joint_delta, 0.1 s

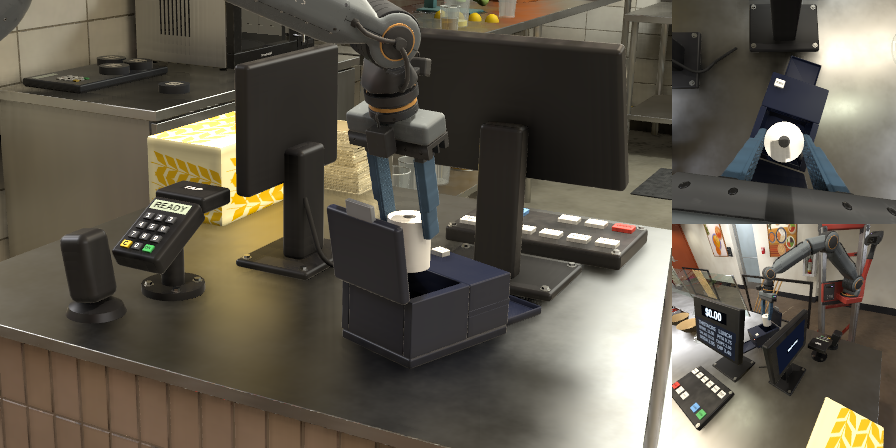R joints 79 42 72 9 53 -29, 212 -758 177, 16 -21 -96, -82 -58 -1, 59. Torso joints 668. Camera -1163 -272 625, 92 -26 -30, -26 -96 1

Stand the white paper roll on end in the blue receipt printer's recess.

R499499501499499501493
